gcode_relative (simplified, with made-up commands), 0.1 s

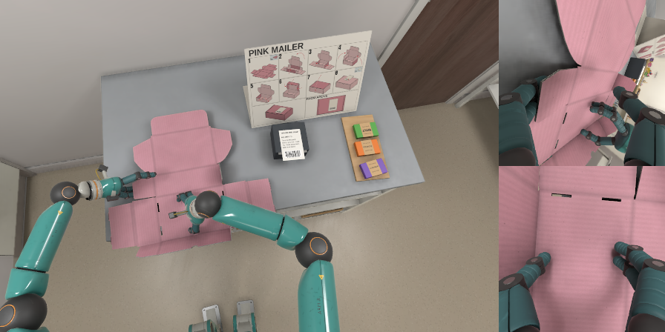R 519 19 887, 10 41 -91, 98 13 17, 92, tips 0 -55 146, 12 54 147, -12 54 147. L 644 141 919, 19 -73 -66, 17 -64 75, 92, tips 0 55 146, 12 -54 147, -12 -55 147. Base. Camera 341 -154 1852, 30 -7 -95, -18 -98 1

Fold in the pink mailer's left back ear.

T1 G91 G1 X0.4 Y0.3 Z-2.6 A0.1 B2.1 C0.0 S91.6
T2 G91 G1 X0.1 Y-0.3 Z3.3 A0.0 B0.0 C0.0 S92.0
